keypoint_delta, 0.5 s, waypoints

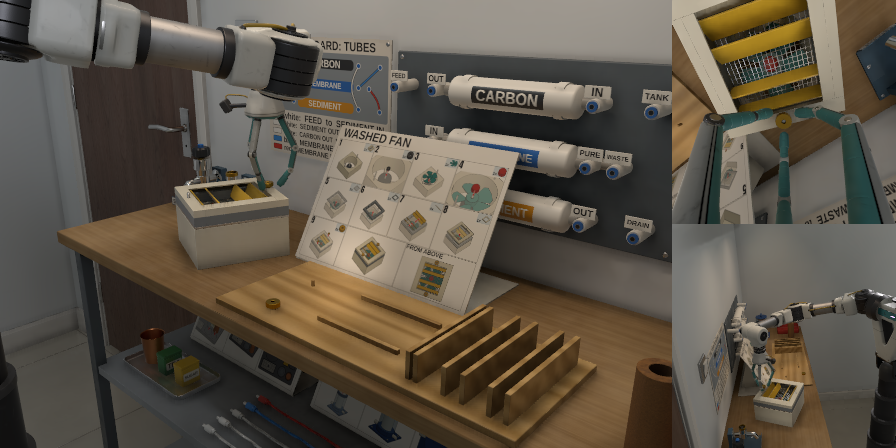R -154 373 1391, 0 100 0, 37 0 93, 39, tips 0 -26 200, 22 13 200, -22 13 199. Base. Camera 513, 0 32 95, 100 1 0

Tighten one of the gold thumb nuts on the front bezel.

R500499501504501508494501490t500506500i495497500m504497500
